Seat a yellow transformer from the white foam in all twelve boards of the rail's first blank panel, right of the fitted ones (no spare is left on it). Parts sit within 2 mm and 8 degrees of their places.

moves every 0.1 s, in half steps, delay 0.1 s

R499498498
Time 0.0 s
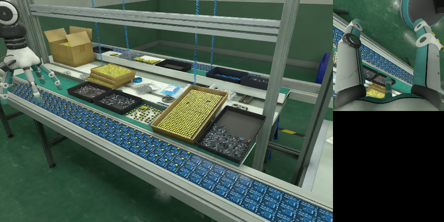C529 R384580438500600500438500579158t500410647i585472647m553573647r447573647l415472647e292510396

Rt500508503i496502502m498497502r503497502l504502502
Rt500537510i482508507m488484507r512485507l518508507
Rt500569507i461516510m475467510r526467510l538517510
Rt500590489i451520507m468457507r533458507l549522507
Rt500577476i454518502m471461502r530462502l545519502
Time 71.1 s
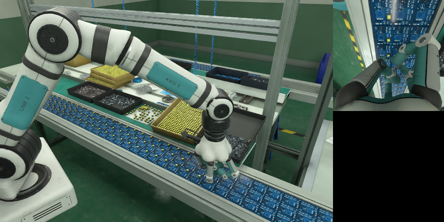C529 R533633388500600500600500500030t500528600i526491609m508511647r484521608l486496647e444523380

R446460568500498500500
R434476579
R429488585
R428494587
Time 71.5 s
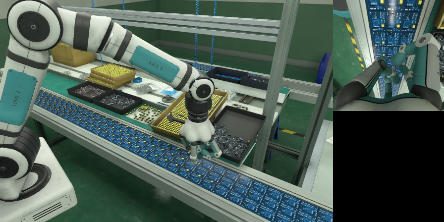C529 R521626403500600499600500501030t500528600i526491609m508511647r484521608l486496647e434517383

R428496587500498500500
R430494587
R430494587
R429494585502498501500
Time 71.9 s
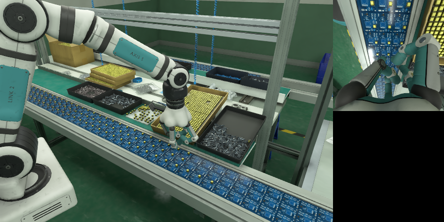C529 R506625422501600499600499502030t500528600i526491609m508511647r484521608l486496647e424514387

R429494585
R430494587
R430496589
R432496588
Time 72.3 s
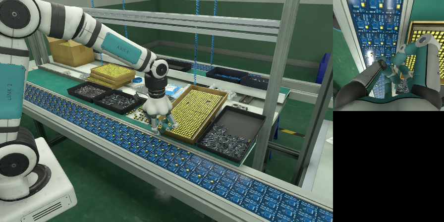C529 R491625440501600499600499502030t500528600i526491609m508511647r484521608l486496647e418512390

R439496591
R446496595502498501500
R452496600
R459496602
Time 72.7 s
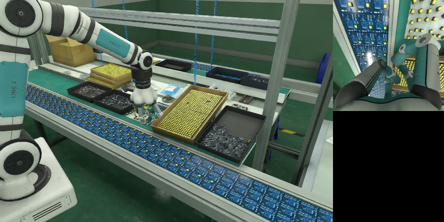C529 R477624460501600499600499503030t500528600i526491609m508511647r484521608l486496647e415513395

R468498606
R474502606500498500500
R478510599
R481518586502498501500
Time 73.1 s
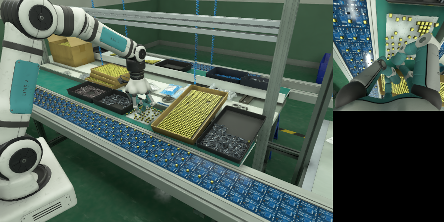C529 R470624483501600499600499504030t500528600i526491609m508511647r484521608l486496647e418517406

R489526553
R497528519
R500518500
hold
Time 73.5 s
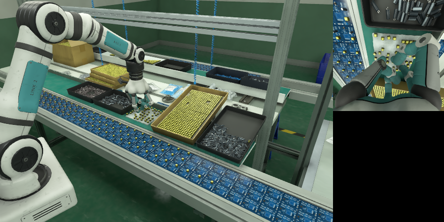C529 R468630493500600499600500505030t500528600i526491609m508511647r484521608l486496647e420522415

hold
hold
hold
hold
hold
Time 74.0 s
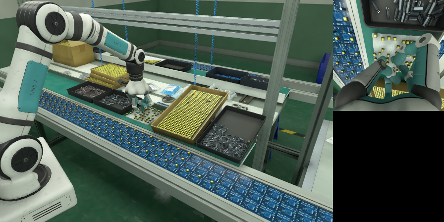C529 R468631493500600500600500505030t500528600i526491609m508511647r484521608l486496647e421522415

R501498496
hold
hold
hold
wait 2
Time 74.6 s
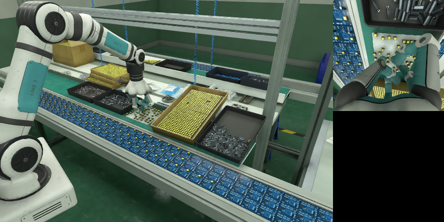C529 R468631493500600500600500505030t500528600i526491609m508511647r484521608l486496647e421522415

hold
R501488498
R499478496
R489468497500508500500
R476468496500516500500
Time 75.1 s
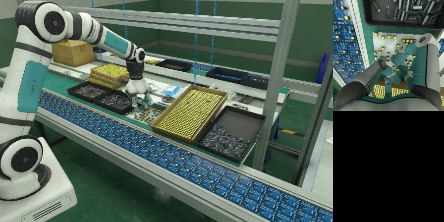C529 R468629493500600500600500505030t500528600i526491609m508511647r484521608l486496647e420521414

R472492495500524500500
R476520496500526500500
R487530497500520500500
R495522497500512500500
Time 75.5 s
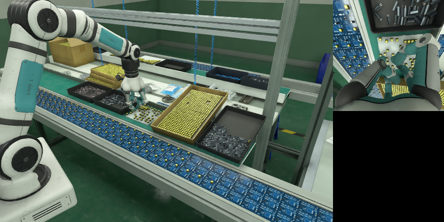C529 R463627492500600500599500489030t500528600i526491609m508511647r484521608l486496647e418520413

R499510496500506500500
hold
R499498498
hold
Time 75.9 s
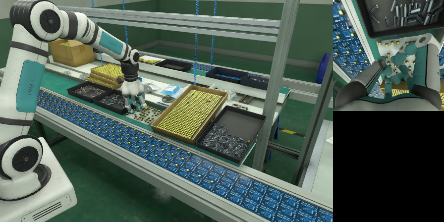C529 R463630492500600499599500483030t500528600i526491609m508511647r484521608l486496647e418520414

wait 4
R501502498
R501508498500502500500
R499514498
R499514498t500499501
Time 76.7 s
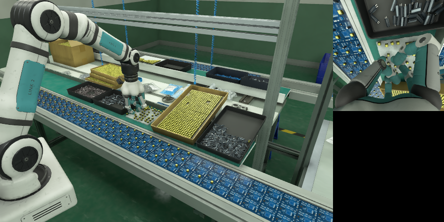C529 R463631492500600499599500483030t500528600i526491609m508511647r484521608l486496647e418520414

R499510498
R499506496
R499504496
Rt500500499
